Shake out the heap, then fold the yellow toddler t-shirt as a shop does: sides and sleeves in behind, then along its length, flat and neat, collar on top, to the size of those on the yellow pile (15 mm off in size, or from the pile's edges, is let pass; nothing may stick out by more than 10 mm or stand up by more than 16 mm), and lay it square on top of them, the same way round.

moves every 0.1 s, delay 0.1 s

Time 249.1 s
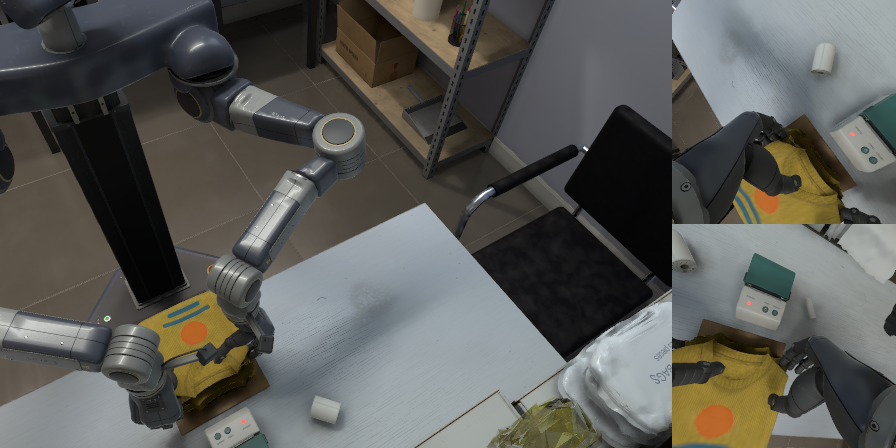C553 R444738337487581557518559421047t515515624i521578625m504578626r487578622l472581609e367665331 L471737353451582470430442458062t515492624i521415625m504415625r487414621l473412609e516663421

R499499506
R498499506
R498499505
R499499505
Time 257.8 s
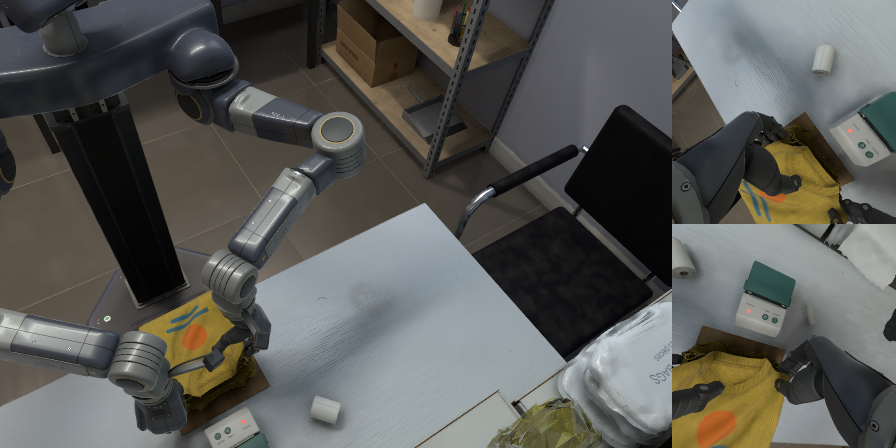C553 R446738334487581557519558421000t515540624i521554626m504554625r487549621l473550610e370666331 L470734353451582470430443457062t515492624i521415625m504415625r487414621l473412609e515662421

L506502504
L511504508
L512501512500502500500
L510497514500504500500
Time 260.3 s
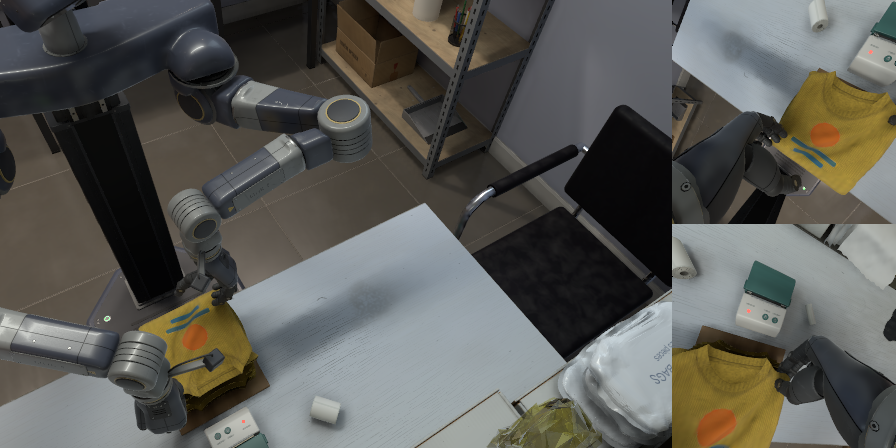C553 R446738335487581557519558421000t515540624i521554626m504554625r487549621l473550610e370666331 L451728380443582490419443486062t515492624i521415625m504415625r487414621l473412609e518657426

L499505501
L500505501
L500505501
L500505501
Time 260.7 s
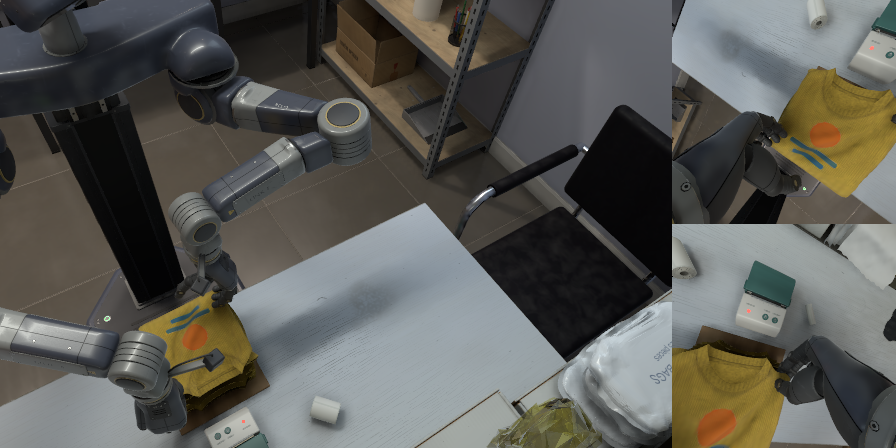C553 R446738334487581557519558421000t515540624i521554626m504554625r487549621l473550610e370666331 L451731380443582491419442487062t515492624i521415625m504415625r487414621l473412609e518659426

L500505500
L501505499e498500498
L501504498
L501503497
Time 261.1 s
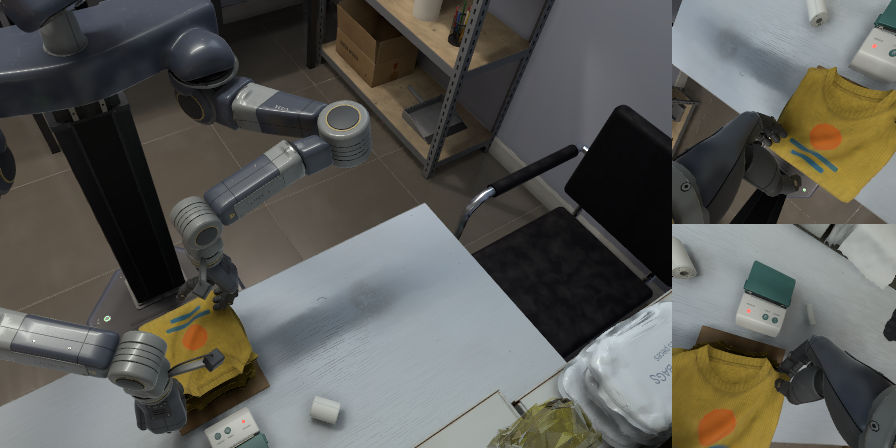C553 R446738335487581557519558421000t515540624i521554626m504554625r487549621l473550610e370666331 L451733379443582491419443487062t515492624i521415625m504415625r487414621l473412609e518659426

L502502497
L502501498
L502500498
L501500497
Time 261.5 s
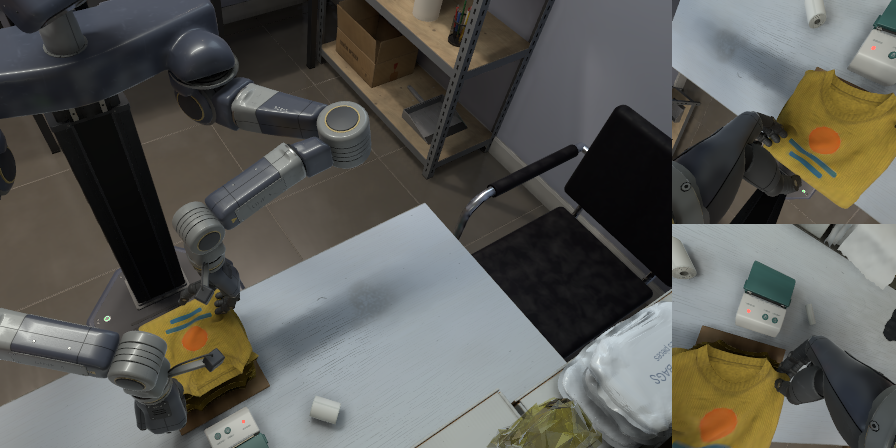C553 R446738334487581557519558421000t515540624i521554626m504554625r487549621l473550610e370666331 L452734378443582491419443487062t515492624i521415625m504415625r487414621l473412609e518660426

L501500497
hold
hold
hold
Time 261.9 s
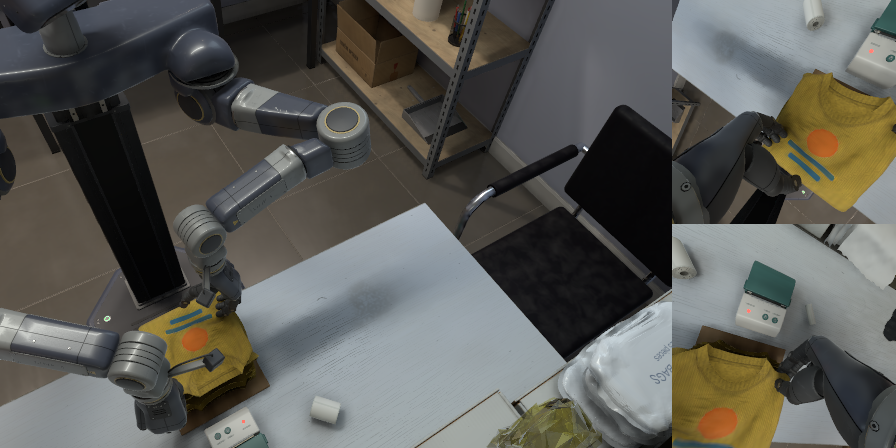C553 R446738335487581557519558421000t515540624i521554626m504554625r487549621l473550610e370666331 L453734377443582491419443487062t515492624i521415625m504415625r487414621l473412609e518660425

hold
hold
hold
hold
L500499501
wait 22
L499497501
L499495500
L500494500499500500500
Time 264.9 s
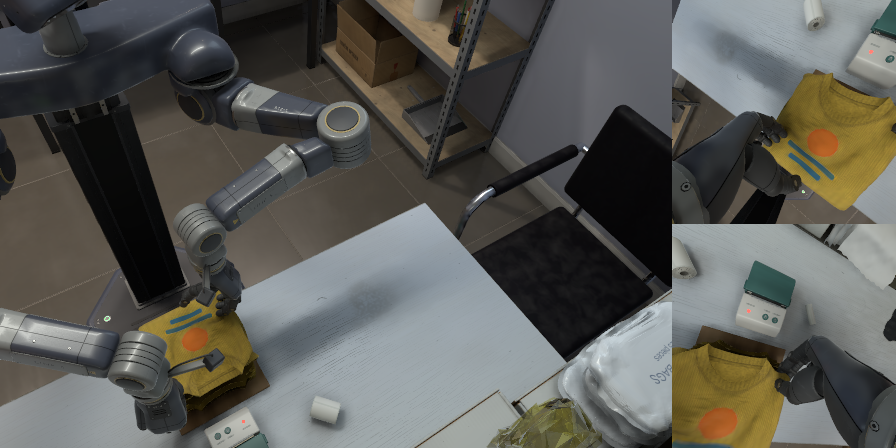C553 R446738334487581557519558421000t515540624i521554626m504554625r487549621l473550610e370666331 L453733377443582491419443487062t515492624i521415625m504415625r487414621l473412609e518660425

L500493500
L500494499
L500495498
L500495497
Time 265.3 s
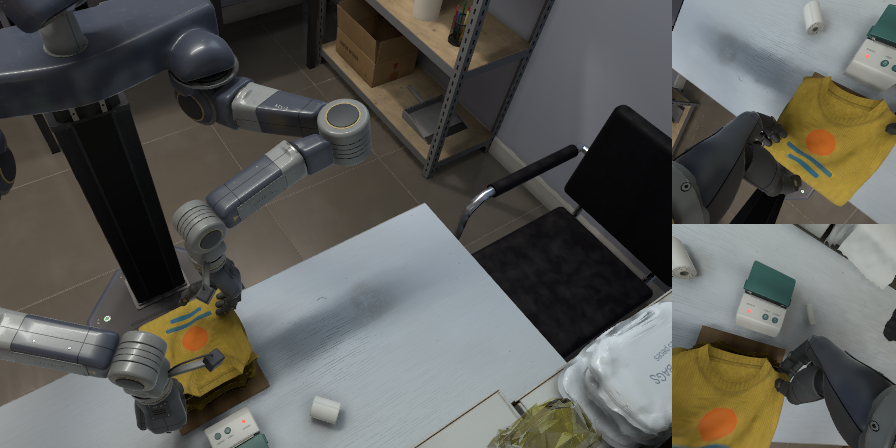C553 R446738335487581557519558421000t515540624i521554626m504554625r487549621l473550610e370666331 L453731376443582490419442487062t515492624i521415625m504415625r487414621l473412609e518659426

L501496496
L502497494
L503497491
L504497490
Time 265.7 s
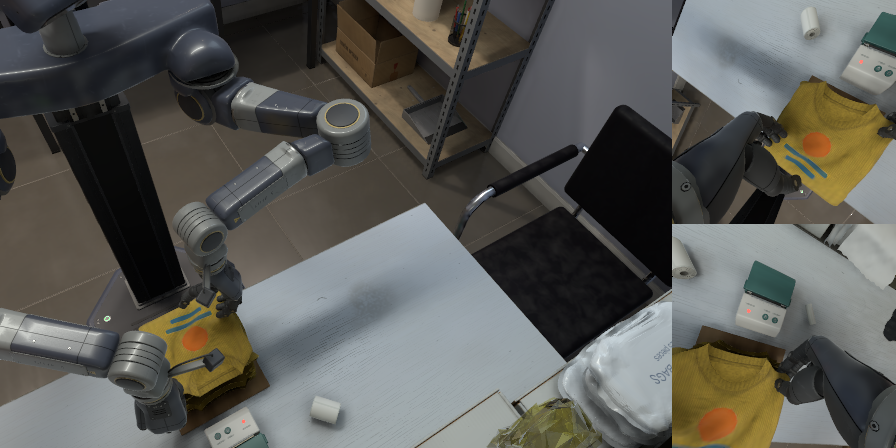C553 R446738335487581557519558421000t515540624i521554626m504554625r487549621l473550610e370666331 L454729373443582490419442487062t515492624i521415625m504415625r487414621l473412609e517659425

L504497490
L504498490e497496496
L504499490e497497496
L504500489
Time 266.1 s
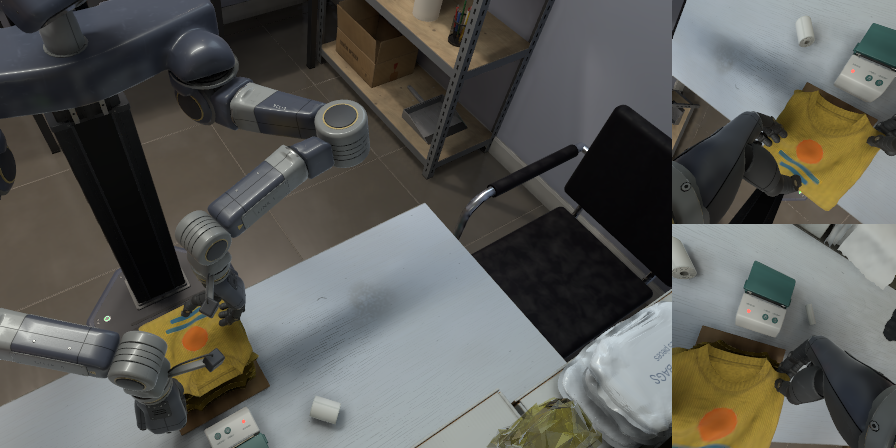C553 R446738334487581557519558421000t515540624i521554626m504554625r487549621l473550610e370666331 L456729368443582491419442487062t515492624i521415625m504415625r487414621l473412609e517658424

L504501489
L504501490
L504502491
L503503492
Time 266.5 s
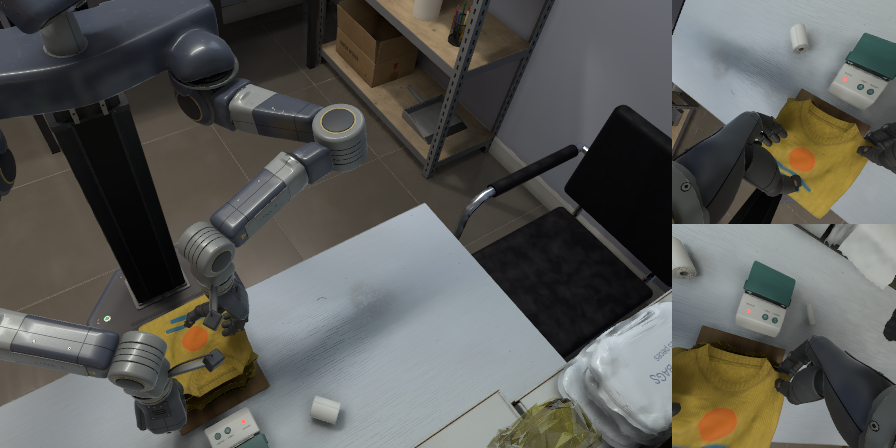C553 R446738334487581557519558421000t515540624i521554626m504554625r487549621l473550610e370666331 L458729363443582491419442487062t515492624i521415625m504415625r487414621l473412609e516659422

L503503493
L502504494
L501505496
L501506498
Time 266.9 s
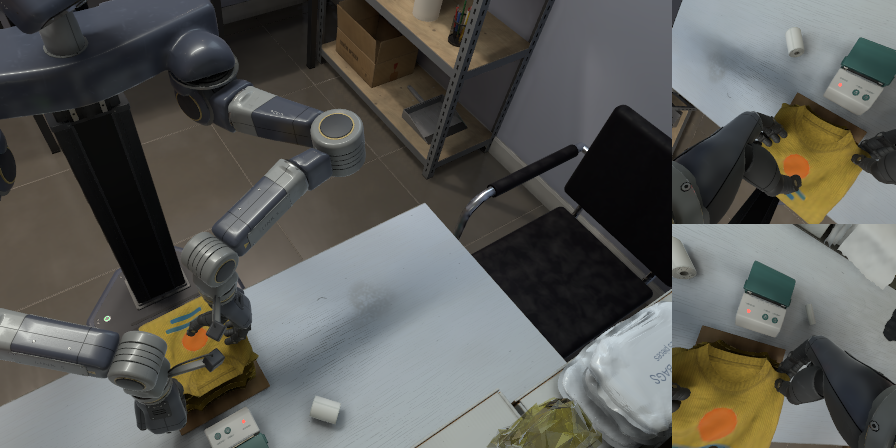C553 R446738334487581557519558421000t515540624i521554626m504554625r487549621l473550610e370666331 L459731360443582491419442487062t515492624i521415625m504415625r487414621l473412609e515660421

L501506499
L501505499
L501503498
L502501497
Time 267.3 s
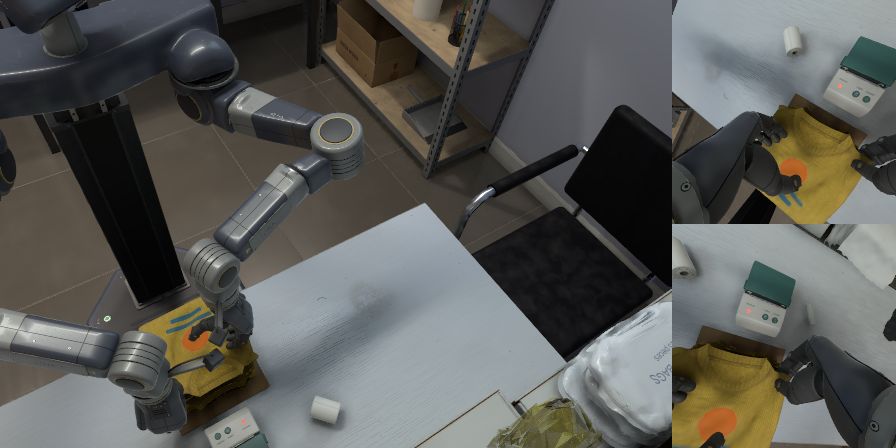C553 R446738335487581557519558421000t515540624i521554626m504554625r487549621l473550610e370666331 L460734359443582490419442487062t515492624i521415625m504415625r487414621l473412609e515662420

L502500497
L501500498
L500500500
hold
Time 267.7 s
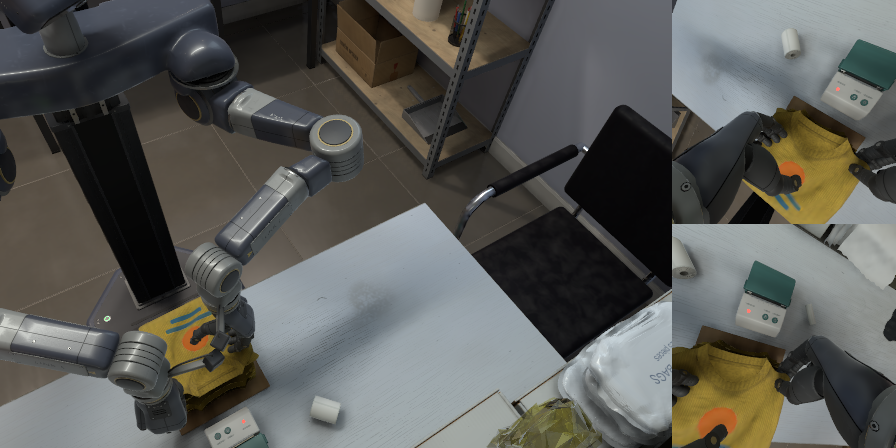C553 R446738334487581557519558421000t515540624i521554626m504554625r487549621l473550610e370666331 L461734358443582490419442487062t515492624i521415625m504415625r487414621l473412609e514663420

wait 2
R499498502r500501500l500501500
R499498503t501501499i500500499m500501500r500505501l500505500
R499498503t500495501i500506500m500506501r500511500l499511500
R499498503t500495501r500510500l500509500
R499498503t500491501i500509500m500508500r500508500l500509500
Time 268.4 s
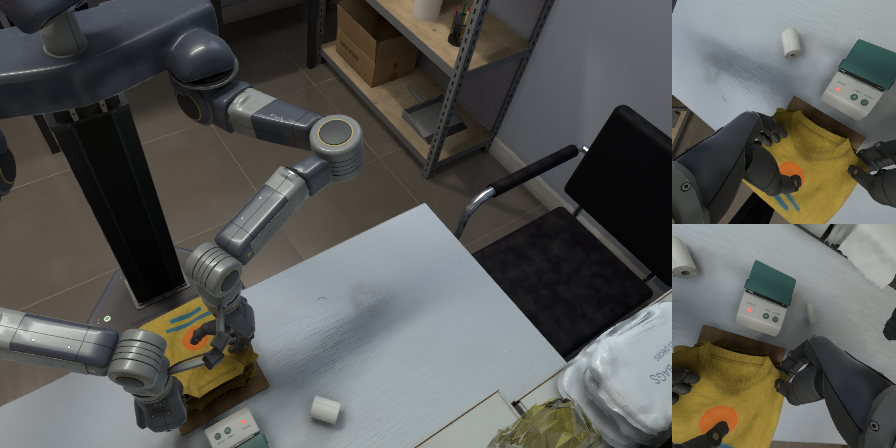C553 R446738335487581557519558421002t515539623i521555625m504556625r487554622l472555610e370666331 L461734358443582490419442487062t515492624i521415625m504415625r487414621l473412609e514663420

R499498503501500500500t500495500i500504500m500504500
R499498503t500494500i500505500m500506500r500506500l500507500
R499498503m500503500
R499498503t500495500i500505500m500505500r500506500l500505500
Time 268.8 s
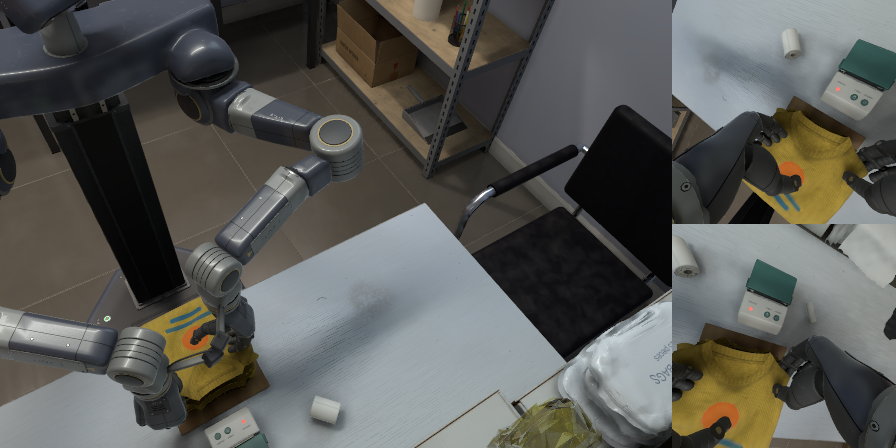C553 R446737336487581558519559422017t515531624i521563625m504563625r487563622l472565610e369666331 L461734358443582490419442487062t515492624i521415625m504415625r487414621l473412609e514663420

R499498503
R499498503t500495500i500504500m500504500r500504500l500504500
R499498503i500503500m500503500r500503500
R499498503t500495500i500504500m500504500r500504500l500505499 L500498501
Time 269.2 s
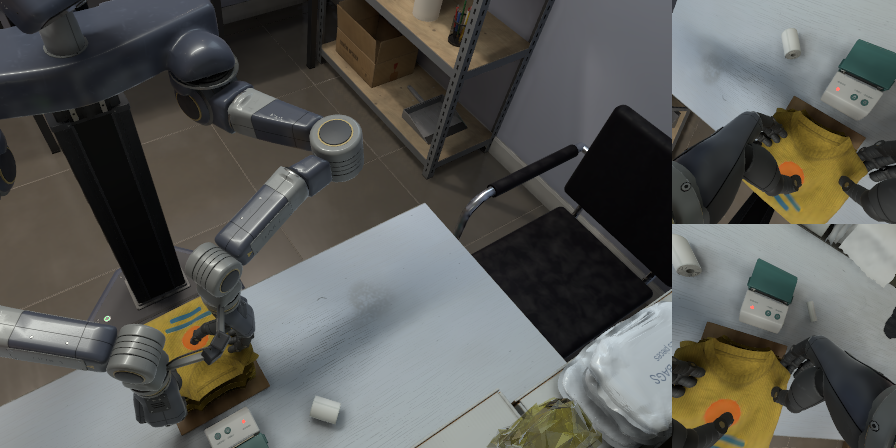C553 R446737337487581558519559422028t515526624i521568625m504568625r487569622l472571610e369665331 L461734358443582490419442487062t515492624i521415625m504415625r487414621l473412609e514663420

Rt500497500 L500497501
R500499502l500502500 L500496501
R500499501 L500496501
R500499500 L500495501
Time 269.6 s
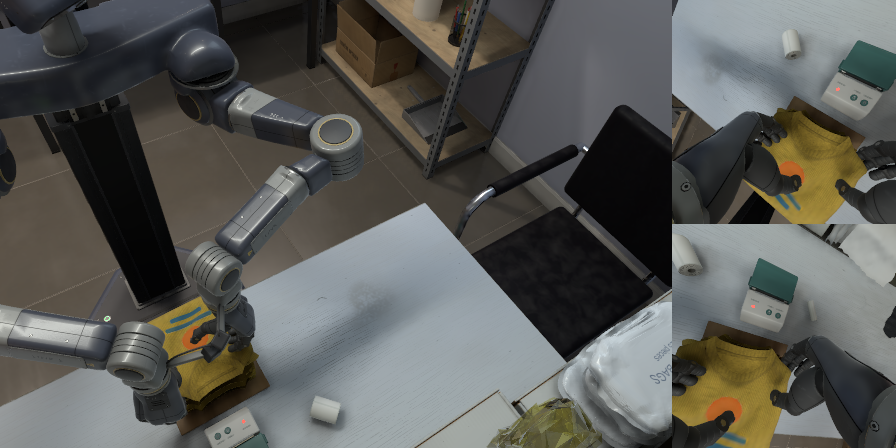C553 R446736338487581558519559422035t515521624i521572625m504572625r487573622l472575609e369665331 L461733358443582490419442487062t515492624i521415625m504415625r487414621l473412609e515662420

R500499498 L500494502
R500499497 L501494502e500494501
R500499496 L501494502
R500499495 L501494502
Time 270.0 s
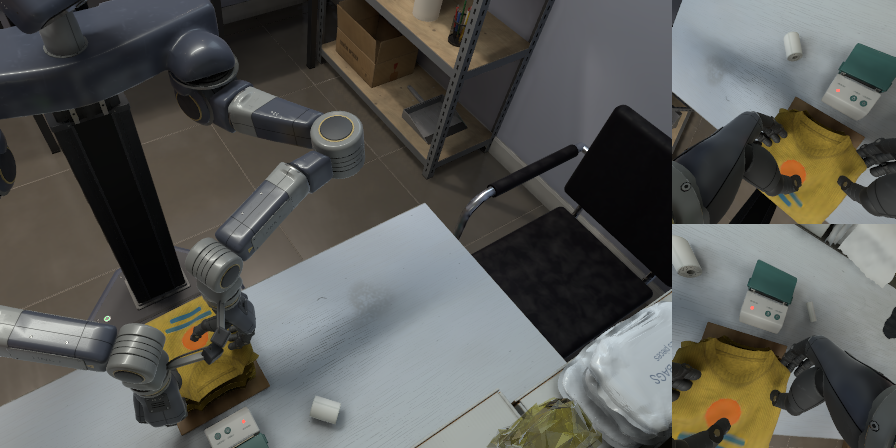C553 R446736337487581558519559422036t515521624i521572625m504572625r487573622l472575609e369665331 L461731358443582490419443487062t515492624i521415625m504415625r487414621l473412609e515660421

R500499495 L502494502
R501499495 L503495502
R501499495 L503495502
R500498495 L502495503
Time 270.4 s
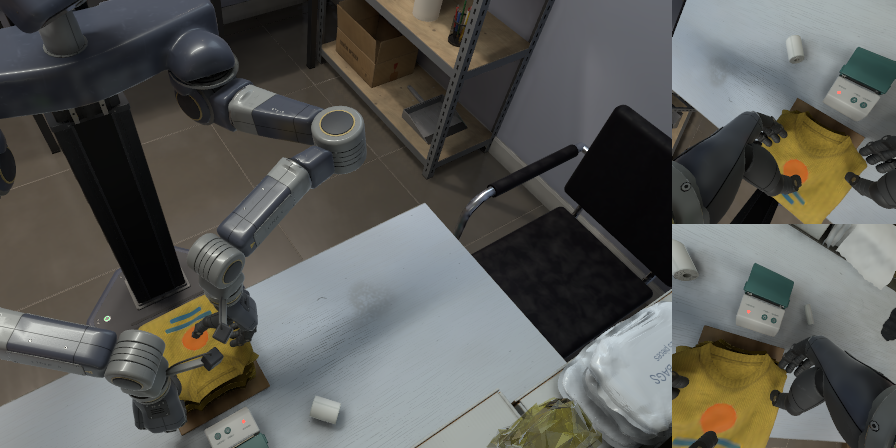C553 R446736334486581558519559422036t515521624i521572625m504572625r487573622l472575609e370665331 L462729359443582490419442487062t515492624i521415625m504415625r487414621l473412609e515659422

R500498495e504498500 L502495503
R500498496e503497501 L502496502
R500499498 L501498502
R500499499
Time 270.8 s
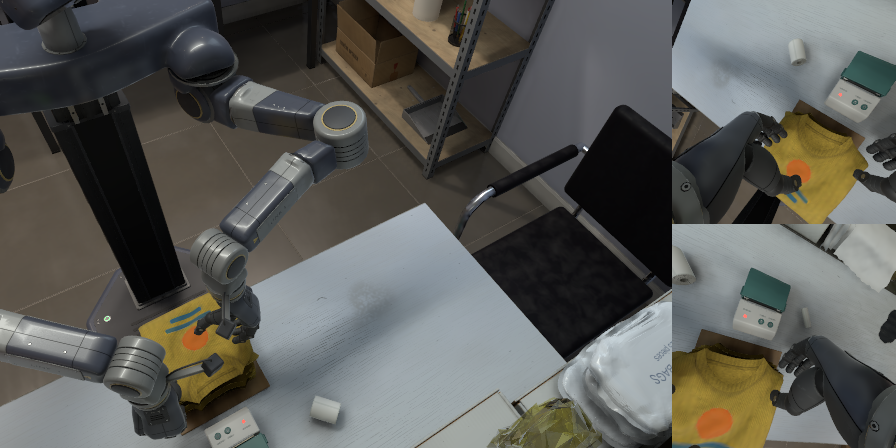C553 R447735332487581558519559422036t515521624i521572625m504572625r487573622l472575609e370664331 L464727359443582490419442487062t515492624i521415625m504415625r487414621l473412609e516658423

hold
L500499501
hold
hold
hold
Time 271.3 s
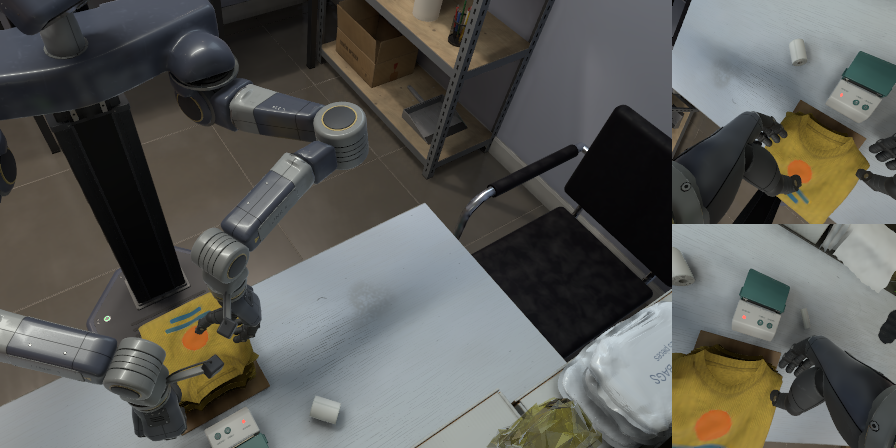C553 R447735331486581558519559422036t515521624i521572625m504572625r487573622l472575609e370665331 L464727360443582490419442487062t515492624i521415625m504415625r487414621l473412609e516658423

R497494500499502500500t500498500i500502500m500502500r500502500l500501500 L501500500500502500500l500501500
R494489499499504500500t500496500i500504500m500504500r500504500l500503500 L502500500500505500500t500499500i500501500m500501500r500501500
R491486499500505500500i500503500m500503500r500503500 L503500500500507500500
R490484499500505500500t500496500i500503500m500503500r500503500l500504500 L504500499500508500500l500501500
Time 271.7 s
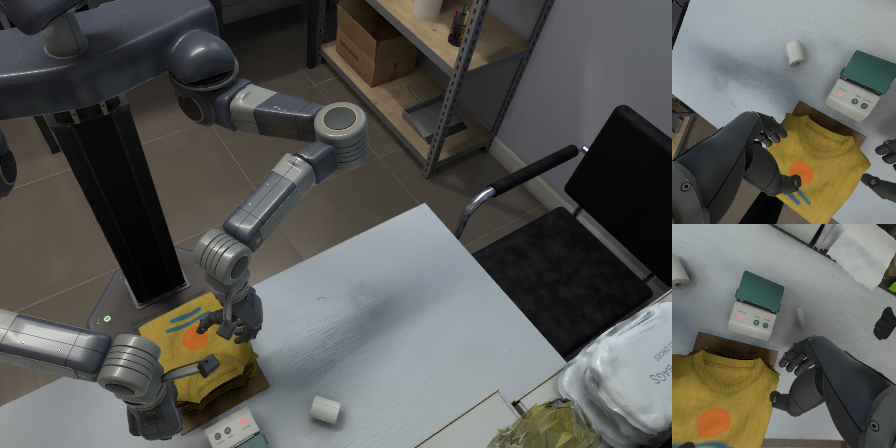C553 R445732331489581557516559420041t515519624i521575625m504575625r487576622l472577609e369663331 L465727359443582493419442491061t515491624i521415625m504415625r487415621l473413609e516659424

R489484499500506500500i500503500m500503500r500503500 L505500498500509500500m500501500r500501500e499499498
R487486500500507500500t501497500i500504500m500504500r500504500l500504500 L505501498500510500500t500499500r500501500l500502500
R483487502500508500500t501497500 L505501499500511500500t501494500i500503500m500501500r500501500
R480488504500508500500t500496500i500503500m500503500r500503500l500503500 L506501499500512500500t500498500i500502500m500502500r500502500
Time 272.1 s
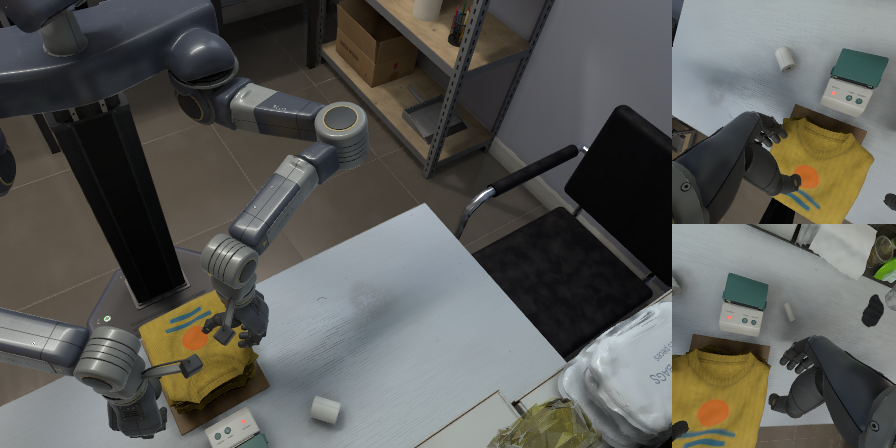C553 R440726330495581558508558419049t515515624i521579625m504579625r487579622l472581610e363659331 L467727359442582502418442503059t515490624i521416625m504416625r487416621l473415609e516659424

R478488507500509500500i500503500m500503500r500503500l500503500 L506500498500512500500t500496500i500502500
R476489510500509500500t500497500i500503500m500503500r500503500l500503500e476489504 L506500498500512500500t500501500m500501500r500502500l500501500
R474491513500509500500t500497500i500503500m500503500r500503500l501503500 L506500498500513500500t500495500i500503500m500501500
R474492515500509500500t500496500i500503500m500503500r500503500l501503500 L507501497500514500500t500501500i499500500r500502500l500502500
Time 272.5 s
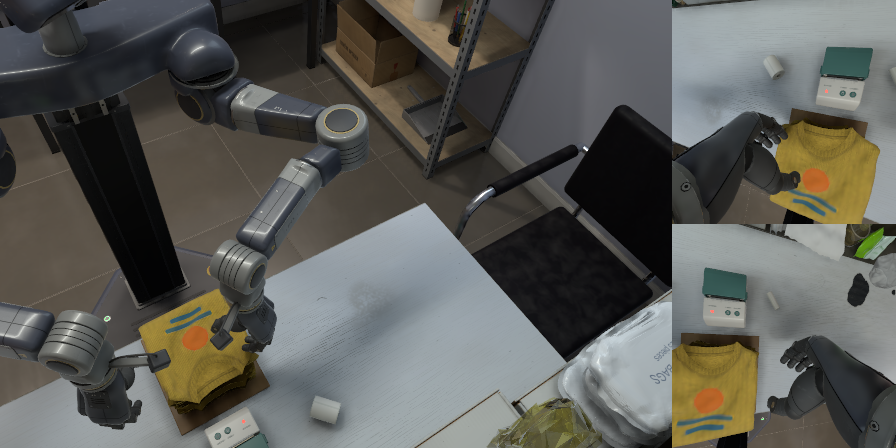C553 R430721333503581558496558419056t515511624i521582625m504583625r487583622l472585609e353655333 L470728358444581513421442518054t515487624i521418625m504418625r487418622l473416609e517660424

R477494516500509500500r500503500 L507501497500513500500t500496500i500502500m500502500
R480496517501508500500l500501500 L506501498500513500500t500501500i500501500m500501500r500502500l500502500
R482497518501507501500i500501500e483504504 L506501499500512500500t500496500i500503500m500501500r500501500
R483497518500506501500e483507504 L506500499499512500500t500501500i500501500r500501500
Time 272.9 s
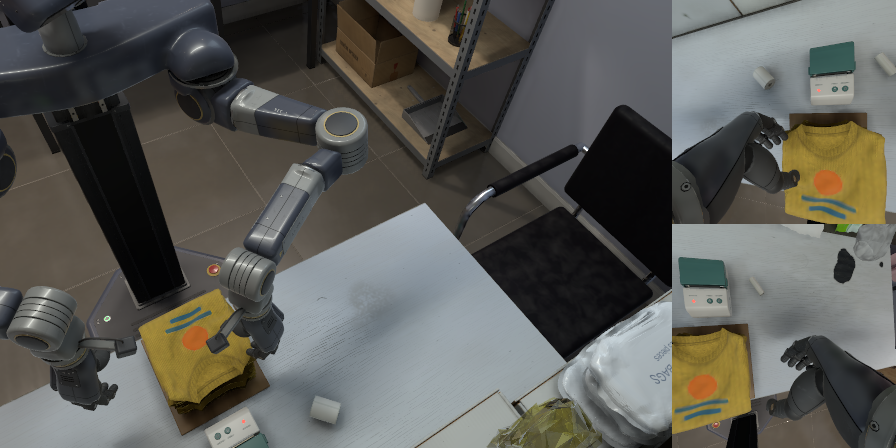C553 R421719340511581557486558420062t515508624i521585625m504585625r487586622l473588609e341653335 L473728357447581525426442534050t515485624i521420625m504419626r487420622l473418609e517662424

R484497518500506500500e485507504 L505500498499511500500i500501500m500502500r500501500e498499498
R485498518500505500500e486508504 L505500498500510500500t500501500m500501500l500501500
R487499517500505500500e489505504 L505500499500509500500m500502500r500501500
R489499516500505500500e491501504 L504501500500508500500m500501500r500501500
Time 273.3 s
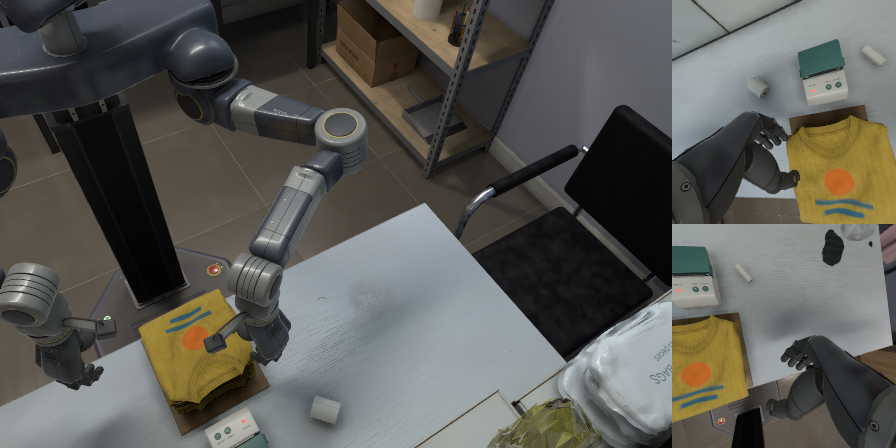C553 R415718347515581556479558421062t515508624i521585625m504585625r487586622l473588609e334655338 L476728356451581532432442545049t515485624i521421625m504420626r487421622l473419609e517662423

R491499514500504500500 L504500500500507500500t500495500i500503500m500502500
R493499512 L503500500500506500500t500499500i500501500
R496499507501501500500
R499499503 L500499500500501500500
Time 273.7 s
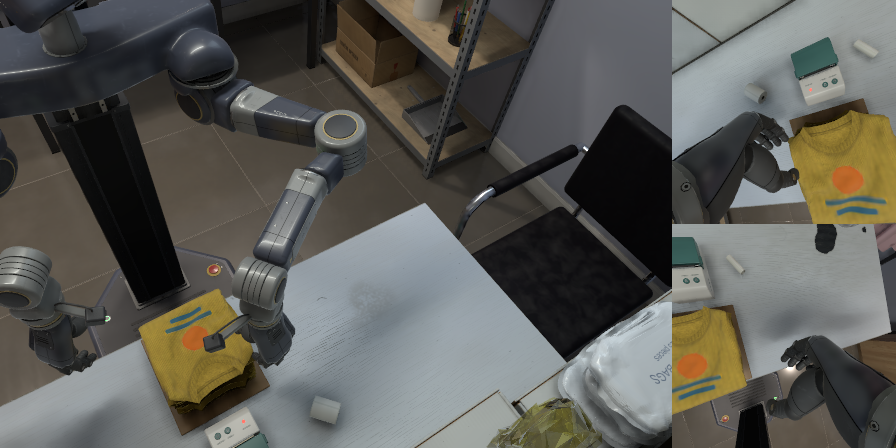C553 R411718353519581555475558423062t515508624i521585625m504585625r487586622l473588609e330655339 L478729356455581538438442552045t515483624i521423626m504422626r488421622l473419609e516663423

hold
hold
R504501500500501500500t500501500i500499500r500499500l500499500 L499500501500496500500r500501500l500501500
R508502499500503500500t500502500r500498500l500498500 L498500501500493501500t500499500i500501500m500501500
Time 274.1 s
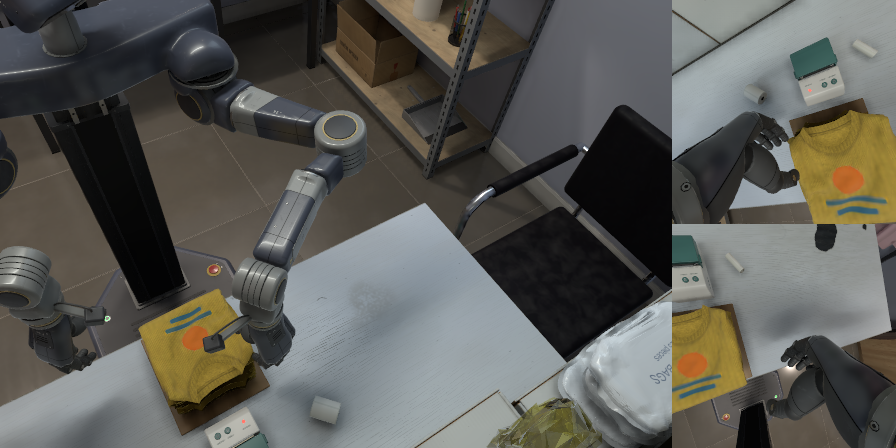C553 R411718353519581556474559423062t515508624i521585625m504585625r487586622l473588609e330656339 L478729356455581538438441552046t515484624i521422626m504422626r488421622l473419609e516663423

R512503499500504500500t500506500i500497500m500498500 L497500501500491501500
R514504499500505500500t500503500m500497500r500497500l500498500 L497500501500489501500r500501500l500501500
R515505498501506499500t500504500i500498500m500498500 L497500501500488501500i500501500
R516505497501506499500t500501500i500497500m500497500r500497500l500498500 L496500501500487501500r500502500l500502500
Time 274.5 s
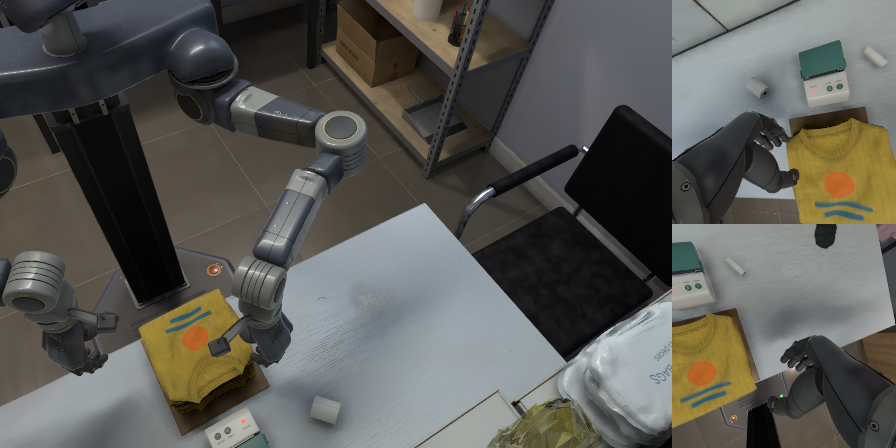C553 R417720352523581555469559426056t515512624i521583625m504583625r487583622l473585610e335656337 L476729355449580531432440542044t515483624i521423626m504423625r488422622l473420609e517663423

R518505497501506500500t500503500i500498500m500499500l500498500 L495500500500485501500t500495500i500503500m500502500e500496501
R520506498501507500500t500502500i500497500m500497500r500497500 L496500500500484501500t500498500i500502500r500502500l500502500e499496499
R520506498500508499500t500503500m500499500l500497500 L496499500500484501500t500496500i500503500
R521506497500508499500t500506500i500497500m500498500r500496500l500496500 L495499501500484501500t500500499i500501500r500501500l500502500
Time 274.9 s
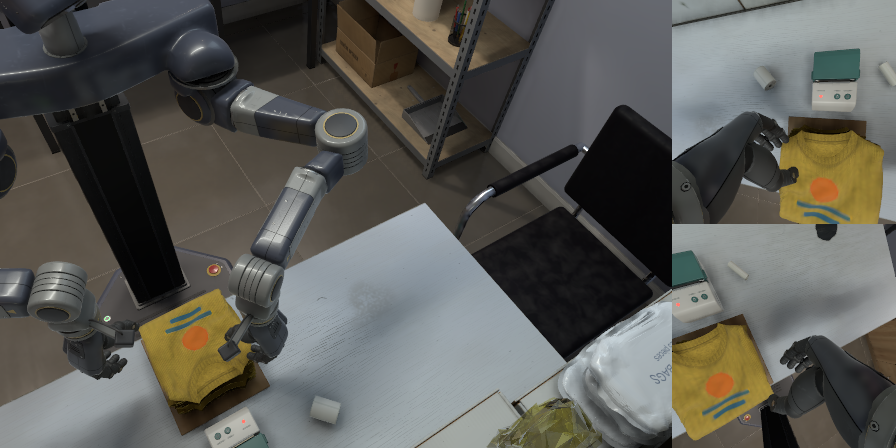C553 R425722351529579553462561430050t515515624i521580625m504581625r487580622l473583610e342659334 L474729354442579518425439525040t515480624i521426626m504425625r488424622l473422609e517662423

R521506497501507499500t500501500i500499500 L494500501500483501500t500501500m500501500r500501500l500501500
R520506497501507499500t500504500i500497500m500497500r500497500l500497500e520503496 L494500500500483501500t500501500i500501500r500502500l500501500
R520506497501508499500t500501500i500497500m500496500r500498500l500499500 L494500500500484501500t500500501i500501500m500501500r500501500
R520506498500508499500t500503500i500498500m500499500r500497500l500497500 L494500501501484501500t500500501r500501500l500501500
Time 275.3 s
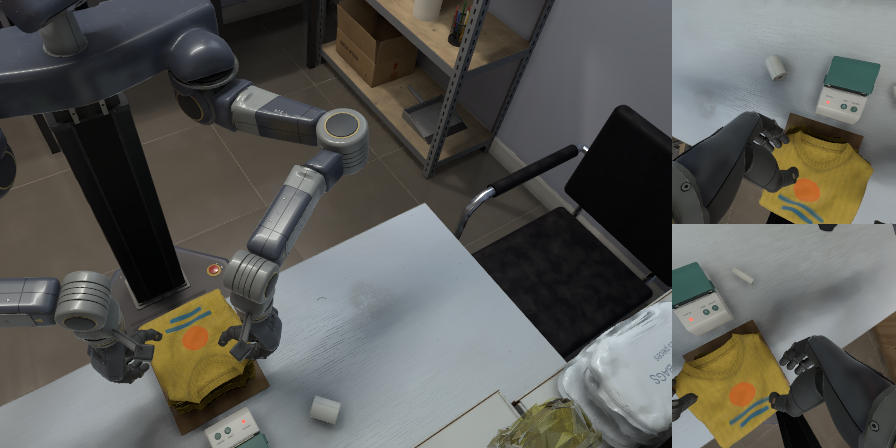C553 R435725349536578551455562436044t515519624i521577625m504578625r487577622l473578610e351660332 L472729354438579502422438505039t515480624i521427626m504426625r488426622l473424609e517663424

R518506498500507499500t500507499i500496499m500498499 L495500501501485502500t500495499i500503499m500502499l500501500
R517505498501506499500t500499500i500499500m500499500r500497500l500497500 L495500500500486502500t500498500i500501500m500501500r500501500l500502500
R515504498501506500500t500503500i500498500m500498500 L495500500500488501500m500501500l500501500
R514504498500505500500t500499500i500498500m500497500r500498500 L495499501500489500500t500501500i500499500m500499500r500501500l500501500e498497497
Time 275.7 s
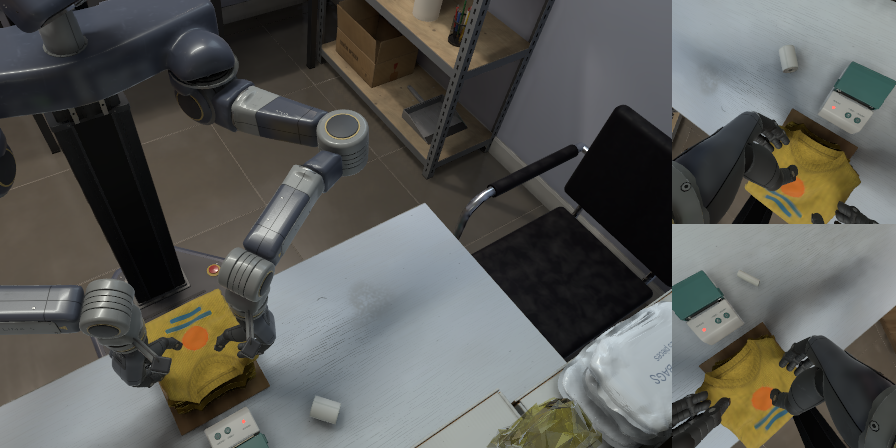C553 R443728347542577548449563442038t515522624i521574625m504576625r487573622l473575610e358663331 L470729353437577489424436487034t515478624i521429625m504427625r488427622l473425609e517663424

R512503499500504499500t500502500i500499500m500499500l500499500 L496499501500491500500m500501500e499496499
R509503500500503499500t500506499i500497500m500499500 L497501501500493501500
R505508500500502500500t500500501i501500500 L498507501500496501500
R501513500t500504500i500498500m500498500e504504500 L499512501
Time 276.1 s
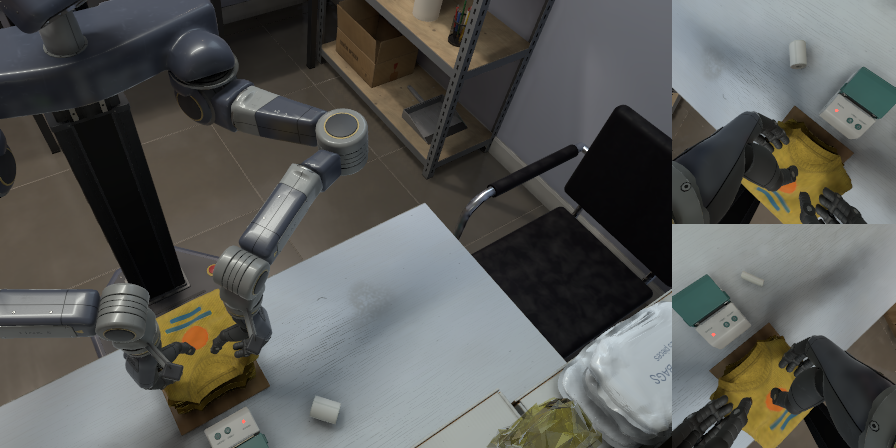C553 R448730347545577546446564445032t515526624i521571625m504574625r487572622l473574610e363664331 L468730352438577481427436477035t515478624i521428625m504428625r488428622l473426609e517662424

R499513500t500497500i500500501m500498500 L500512501
R499510501t500497500 L500510501
R499508501 L500507501
R499506501i500500499 L499506501
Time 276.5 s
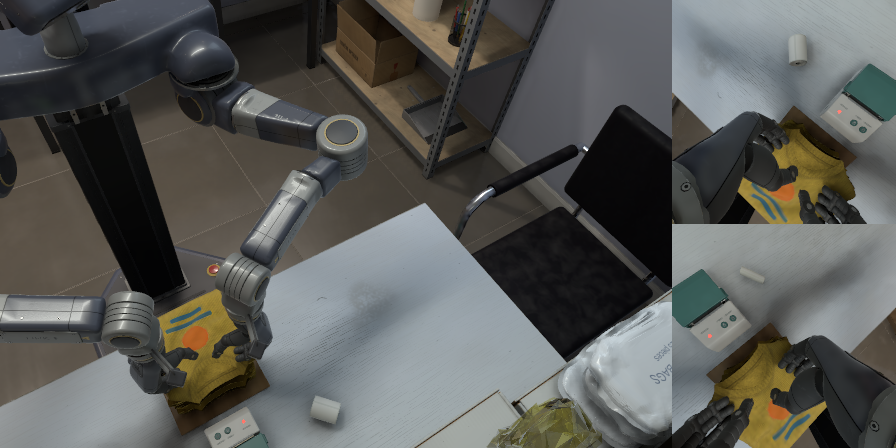C553 R449735346545577545446564445033t515523624i521571626m504572625r487572622l473574610e364666331 L468735353438576481427436477035t515478624i521428625m504428625r488428622l473426609e517666423

hold
hold
hold
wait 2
R499494501500500499500 L500494500
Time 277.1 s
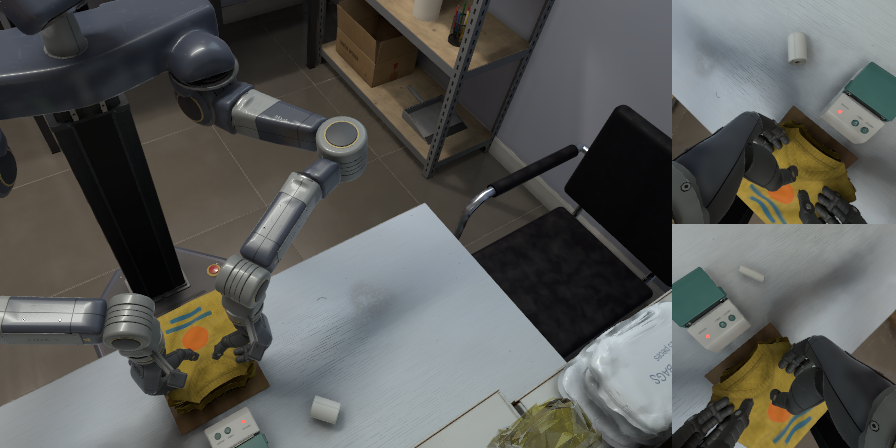C553 R448737346544577545446564445034t515522624i521571625m504572625r487572622l473574610e364667331 L468736353438576481427436477035t515478624i521428625m504428625r488428622l473426609e517667423

R499488501 L500488500e499490499
R498485503501501499500 L497486504e500488501
R496486507 L494486509e501491503
R493490513500500500500 L489489517e503496506
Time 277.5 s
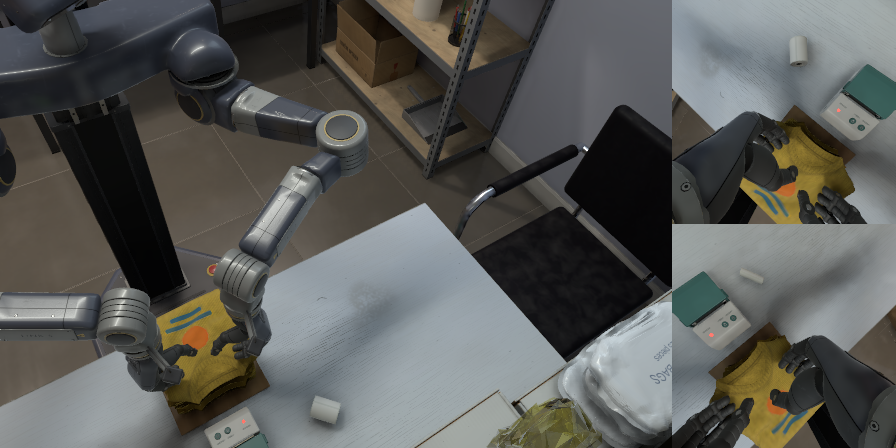C553 R448732347546576546446565446034t515522624i521571625m504572625r487572622l473574610e363665331 L467732353438576481427436477035t515478624i521428625m504428625r488428622l473426609e517663424

R491493517 L484493524e504497508
R490498520 L483499527e504498508
R490503519 L483503525
R492508514 L487508519500499500500
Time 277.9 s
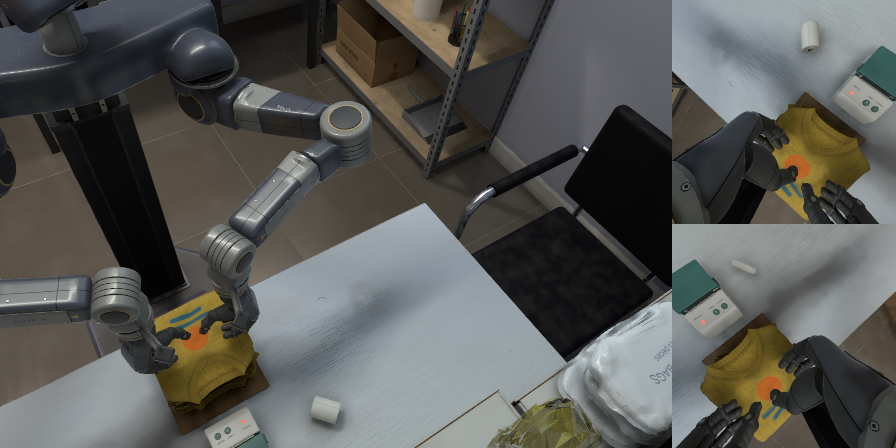C553 R444730354546576545446565446034t515522624i521571625m504572625r487572622l473574610e361663331 L461730363439577481427436477035t515478624i521428625m504428625r488428622l473426609e519661427

R495512508 L492511512
R498513504 L497512505
R499512502 L499512502
R499510501 L500510501
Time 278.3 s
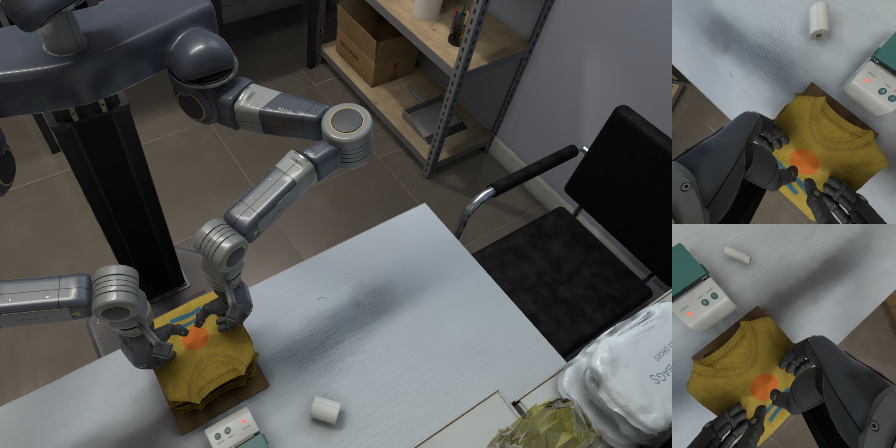C553 R442735357546576546446565446034t515522624i521571625m504572625r487572622l473574610e360666331 L458735367439576480427436477035t515478624i521428625m504428625r488428622l473426609e519663428

R499507501 L499507501
L499504501
R500501501
hold
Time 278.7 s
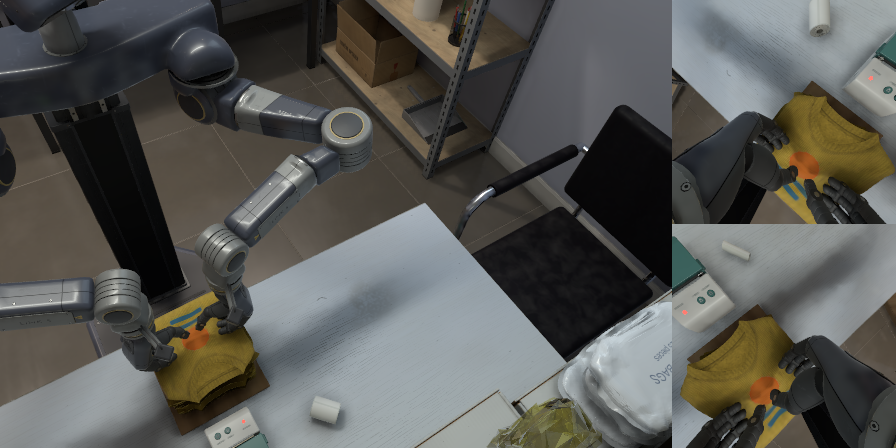C553 R442738357546576546446565446034t515522624i521571625m504571625r487572622l473574610e360668331 L458737368439577480427436477035t515478624i521429625m504429625r488428622l473426609e519665428

R500499501 L500499500
R499492501 L499492500
R499485501m500501501 L499485501e499490500
R498483503 L498483503
R496485507 L496485506
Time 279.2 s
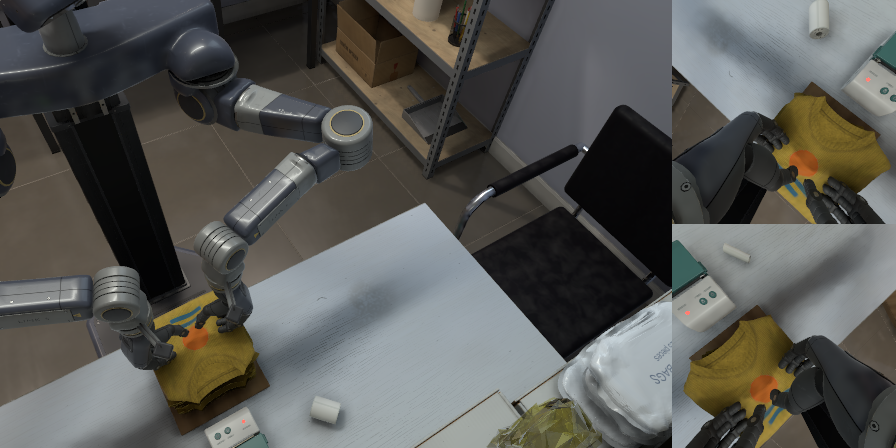C553 R442734357546576546446565446034t515522624i521571625m504572625r487572622l473574610e360666331 L458734367439577480427436477035t515478624i521428625m504429625r488428622l473426609e519663428

R493489512e498490501 L493489512
R490493516m500499499e497493501 L491493516
R489499519e495498500 L490499518
R489503518 L489503517
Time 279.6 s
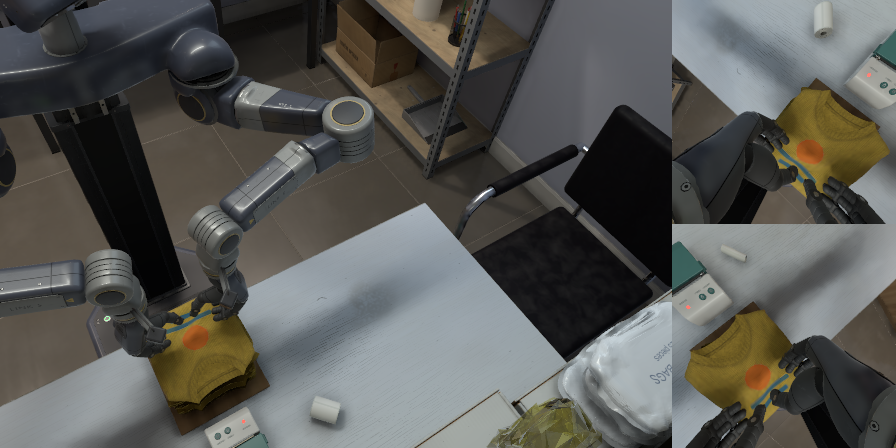C553 R440730362546576546446564446034t515522624i521571625m504572626r487572622l473574610e358663331 L455730372439577480427436477035t515478624i521428625m504429625r488428622l473426609e520660430

R492507513 L492507513
R495511508 L495511508
R498513504 L497513504
R499513502 L499513502
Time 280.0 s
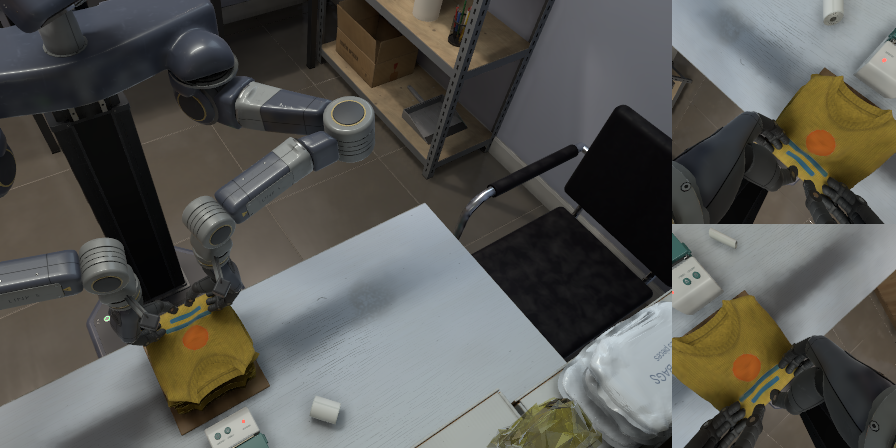C553 R436733368546576546446565446034t515522624i521571625m504571625r487572622l473574610e357664331 L452733377439577480427436477035t515478624i521428625m504429625r488428622l473426609e520662430

R500510501 L500510501e498502497
R500507501 L500507501
hold
R499501501m500501501
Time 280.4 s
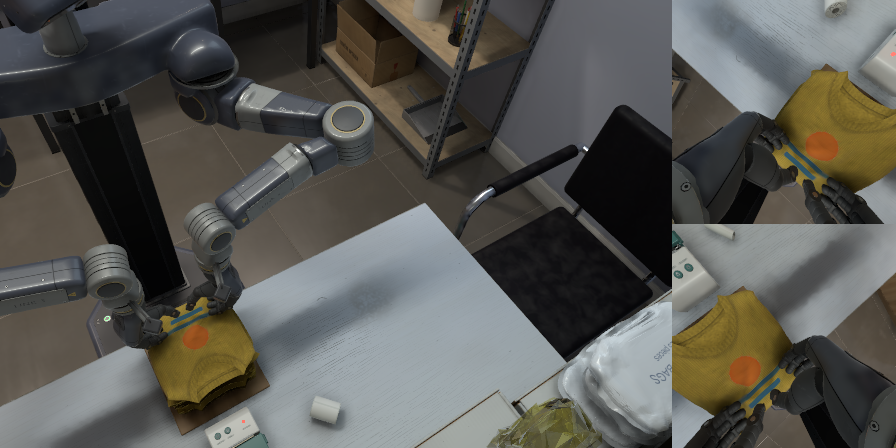C553 R436737368546576546446565446034t515522624i521571625m504571625r487572622l473574610e358667331 L452737378439577480427436477034t515478624i521429625m504429625r488428622l473426609e520663430

Rr500501500
Ri500501501m500502501
Li500500501m499498501
hold
Rr500502500
Rm500502500
Lm500498500
Rm500502500
Ri500501500 Lm500497500
Rm500503501r500501501
R500496500 L499496500i501499499m500497501
